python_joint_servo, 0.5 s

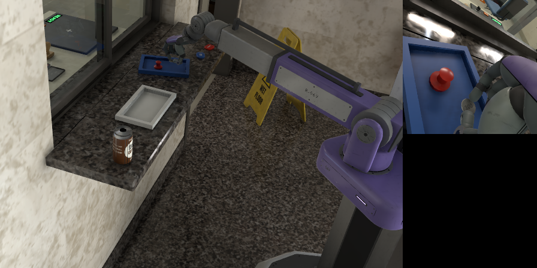R joints 67 96 193 -4 -57 6, 356 -727 28, 1 -3 -100, 29 -96 3, 1, tips 18 32 104, 19 62 105, 7 34 77, -8 30 69, -17 31 63. Torso joints 614. Camera 1118 770 894, -43 -69 -58, -88 46 11
arm.servo_j([1.177, 1.667, 0.193, -0.067, -0.994, 0.113])
arm.gripper.move(0.001)
arm.move_thumb(0.018, 0.032, 0.104)
arm.move_index(0.019, 0.062, 0.105)
arm.move_middle(0.007, 0.034, 0.077)
arm.move_ring(-0.008, 0.030, 0.069)
arm.move_little(-0.017, 0.031, 0.063)
torso.move(0.614)

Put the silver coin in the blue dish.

arm.servo_j([1.182, 1.629, 0.190, -0.063, -0.948, 0.110])
arm.gripper.move(0.000)
arm.move_thumb(0.017, 0.033, 0.103)
arm.move_index(0.019, 0.058, 0.103)
arm.move_middle(0.006, 0.033, 0.078)
